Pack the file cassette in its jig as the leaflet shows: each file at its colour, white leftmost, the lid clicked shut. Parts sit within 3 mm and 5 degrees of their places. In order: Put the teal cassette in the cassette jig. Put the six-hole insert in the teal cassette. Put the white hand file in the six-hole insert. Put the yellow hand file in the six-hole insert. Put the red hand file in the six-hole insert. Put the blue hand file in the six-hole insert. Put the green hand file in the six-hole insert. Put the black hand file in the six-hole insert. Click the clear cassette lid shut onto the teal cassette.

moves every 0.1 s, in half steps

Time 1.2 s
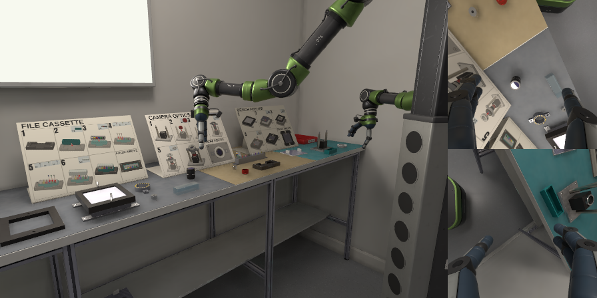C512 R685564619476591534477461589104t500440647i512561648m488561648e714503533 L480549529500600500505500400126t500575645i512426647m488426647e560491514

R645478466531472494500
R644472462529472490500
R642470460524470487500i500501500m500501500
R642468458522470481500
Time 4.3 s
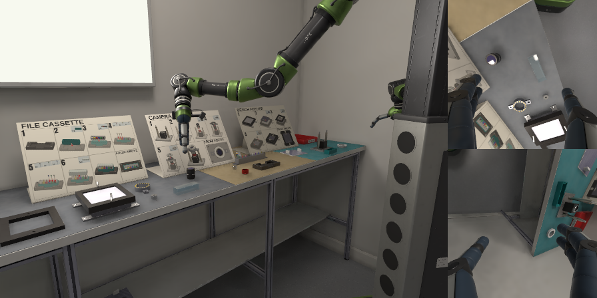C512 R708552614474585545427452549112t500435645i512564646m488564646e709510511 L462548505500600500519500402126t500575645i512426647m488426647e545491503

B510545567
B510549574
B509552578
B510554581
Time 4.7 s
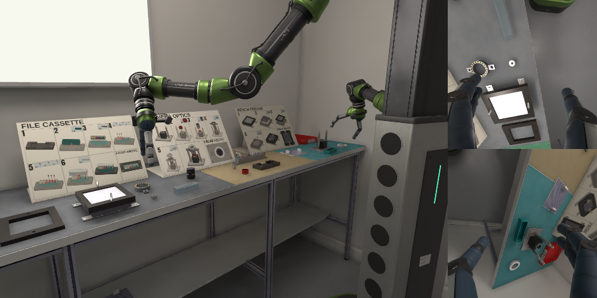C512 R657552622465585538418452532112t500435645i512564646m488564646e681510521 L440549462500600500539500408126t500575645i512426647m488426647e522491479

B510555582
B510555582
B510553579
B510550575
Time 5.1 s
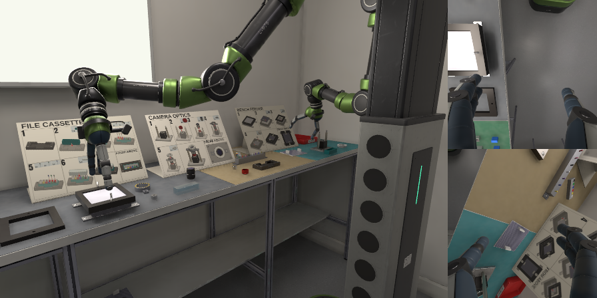C512 R606552618458586531413452515112t500435645i512564646m488564646e647510524 L427549417500600500557500418126t500575645i512426647m488426647e502491446

B509545569
B508540562
B507535553
B506529543
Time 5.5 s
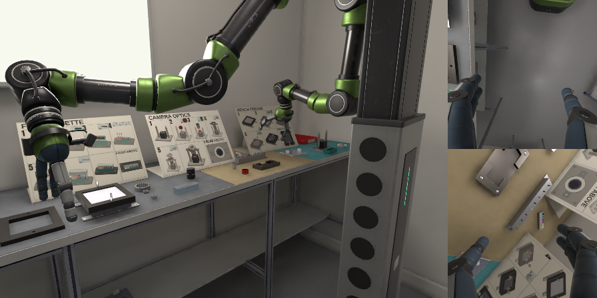C512 R561552604453585522412452497112t500435645i512564646m488564646e621510521 L424549372500600500572500431126t500575645i512426647m488426647e493491419

B505521532
B504513520
R505500503500500502500 B502505509
hold
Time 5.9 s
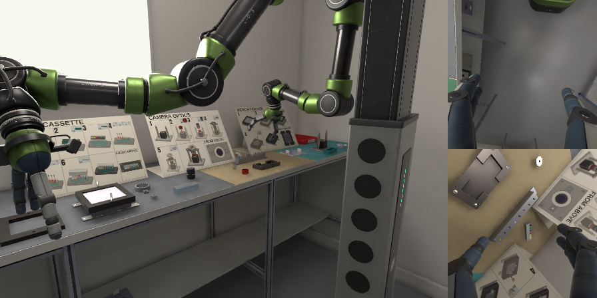C512 R549552600452585520412452493112t500435645i512564646m488564646e612510519 L425549361500600500576500435126t500575645i512426647m488426647e491491408

hold
hold
hold
hold
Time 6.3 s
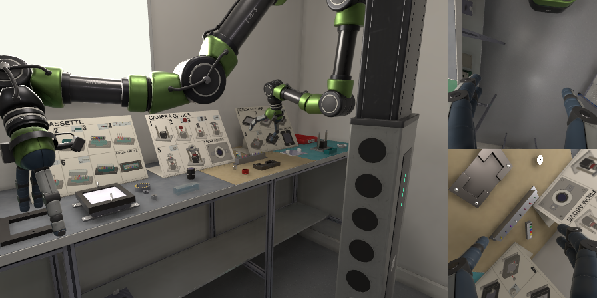C512 R550552600451585520413452493112t500435645i512564646m488564646e612510519 L426549362500600500576500435126t500575645i512426647m488426647e491491408

hold
hold
hold
hold
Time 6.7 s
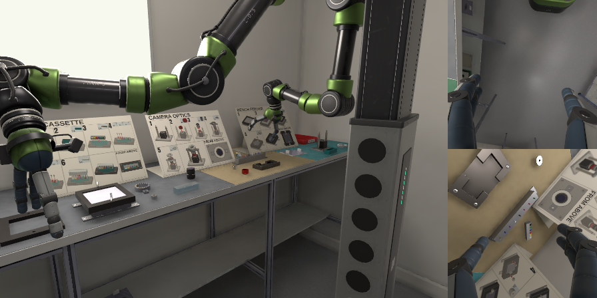C512 R550552600451585520413452493112t500435645i512564646m488564646e612510519 L425549362500600500576500435126t500575645i512426647m488426647e491491408

hold
hold
hold
R515502506502498500500
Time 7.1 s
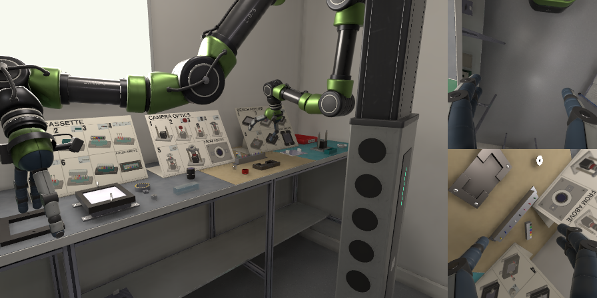C512 R550552600451585520413452493112t500435645i512564646m488564646e612510519 L425549362500600500576500435126t500575645i512426647m488426647e491491408

R534506515504494497500
R565512529505490495500
R591516542507484493500
R612520551511482490500
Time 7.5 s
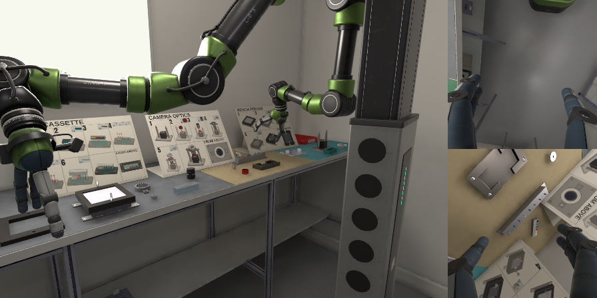C512 R559554605452586519412454486112t500435645i512564646m488564646e613510518 L425549362500600500576500435126t500575645i512426647m488426647e491491408

R623522558512478486500
R629522559512478484500
R632522560511478480500
R632522560511478478500
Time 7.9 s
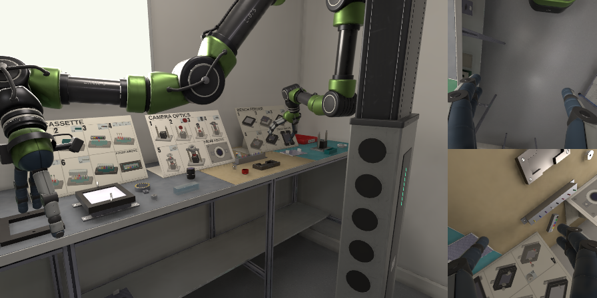C512 R580557614457588519411463472112t500435645i512564646m488564646e614510517 L425549362500600500576500435126t500575645i512426647m488426647e491491408

R632522562509478477500
R634520562507478475500
R634518562507478475500
R634518560504478473500
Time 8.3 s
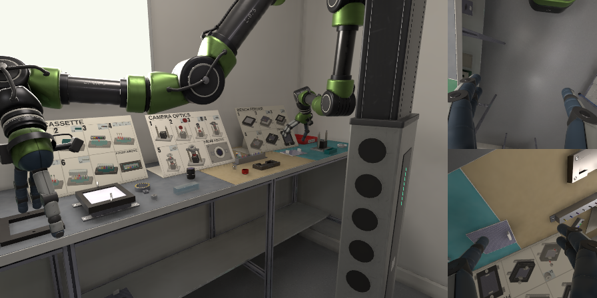C512 R598560623465592517412474461112t500435645i512564646m488564646e614510521 L425549362500600500576500435126t500575645i512426647m488426647e491491408

R634518562502478473500
R632518560498478472500
R632516562496478472500
R632514562496478472500
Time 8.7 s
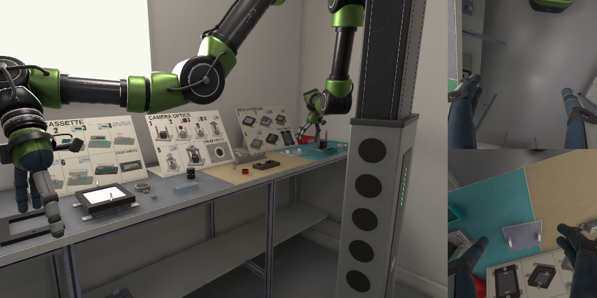C512 R622564634478597512415487449112t500435645i512564646m488564646e615509530 L425549362500600500576500435126t500575645i512426647m488426647e490491408

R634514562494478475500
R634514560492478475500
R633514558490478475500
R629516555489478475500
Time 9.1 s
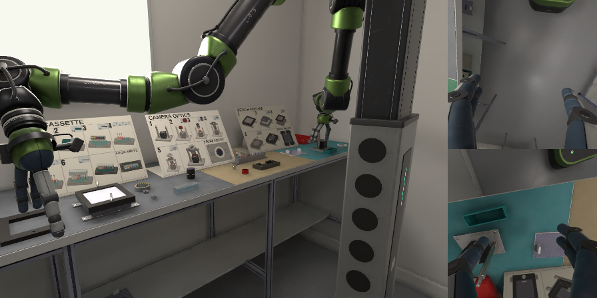C512 R643566643490599506421496439112t500435645i512564646m488564646e619506543 L425549362500600500576500435126t500575645i512426647m488426647e490491408

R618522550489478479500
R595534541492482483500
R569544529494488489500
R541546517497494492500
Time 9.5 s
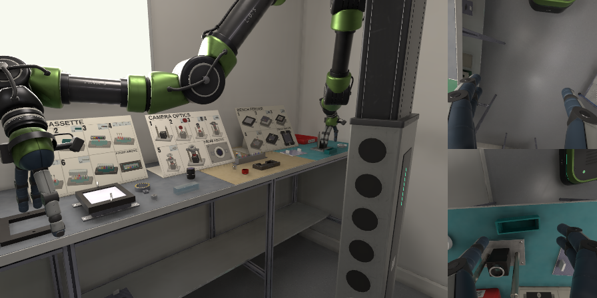C512 R658572650498600500427499432112t500435645i512564646m488564646e625501555 L425549362500600500576500435126t500575645i512426647m488426647e490491408

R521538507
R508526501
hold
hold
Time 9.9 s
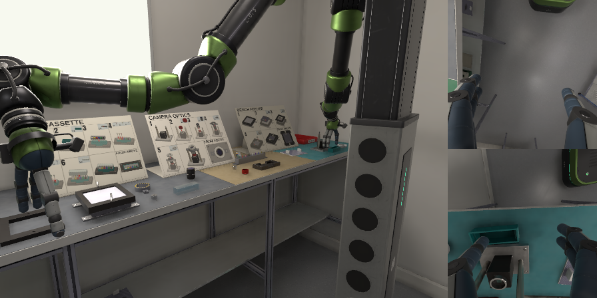C512 R659576650500600500427500431112t500435645i512564646m488564646e626500558 L425549362500600500576500435126t500575645i512426647m488426647e491491408

hold
hold
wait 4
R512498511
R522498525
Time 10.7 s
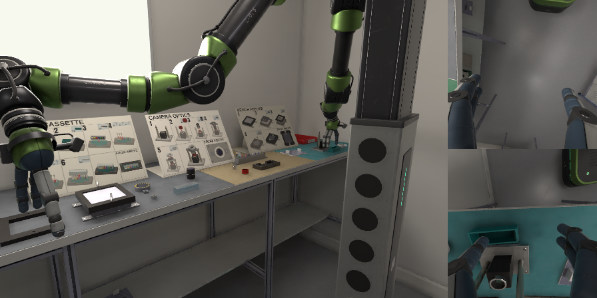C512 R660576651500600500427500431112t500435645i512564646m488564646e626500558 L425549362500600500576500435126t500575645i512426647m488426647e491491408

R539500545
R548502556
R548502554
R539502545
